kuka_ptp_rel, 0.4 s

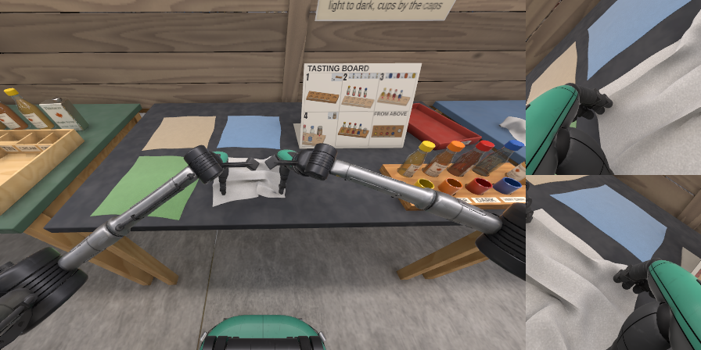R joints 65 43 -72 109 -148 57 -116, 549 -48 21, 10 22 -97, 97 18 14, 96, tips 15 -12 123, 21 106 124, 4 106 125, -13 107 121, -28 103 103. L joints 43 34 -47 113 11 -86 55, 542 129 19, 12 6 -99, -99 -9 -13, 96, tips 16 9 123, 21 -106 124, 4 -106 125, -13 -106 121, -28 -104 102. Torso joints 219. Base. Head 0 38. Camera 152 0 449, 68 0 -73, 0 -100 0

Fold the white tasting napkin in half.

R: PTP_REL {A1 -0.62, A2 1.03, A3 -0.03, A4 2.39, A5 -0.93, A6 0.87, A7 1.19}
L: PTP_REL {A1 -0.94, A2 0.69, A3 0.04, A4 1.89, A5 -0.35, A6 -0.76, A7 0.57}
